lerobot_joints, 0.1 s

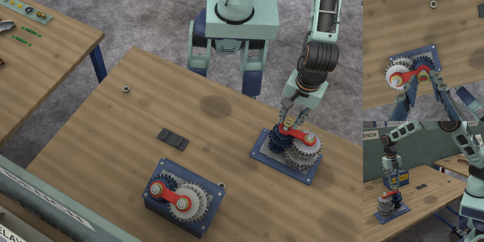R joints -54 37 -52 94 32 65 21, 519 156 208, 0 1 -100, -46 -89 -1, 30. Torso joints 380. Base. Camera 1111 -132 1131, -52 -3 -85, -6 100 0
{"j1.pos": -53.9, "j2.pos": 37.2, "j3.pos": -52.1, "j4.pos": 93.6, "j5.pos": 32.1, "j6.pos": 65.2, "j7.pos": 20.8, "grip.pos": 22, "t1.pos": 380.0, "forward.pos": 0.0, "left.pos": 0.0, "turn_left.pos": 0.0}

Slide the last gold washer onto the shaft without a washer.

{"j1.pos": -53.8, "j2.pos": 37.3, "j3.pos": -52.0, "j4.pos": 93.7, "j5.pos": 32.2, "j6.pos": 65.0, "j7.pos": 20.7, "grip.pos": 15, "t1.pos": 380.0, "forward.pos": 0.0, "left.pos": 0.1, "turn_left.pos": 0.0}
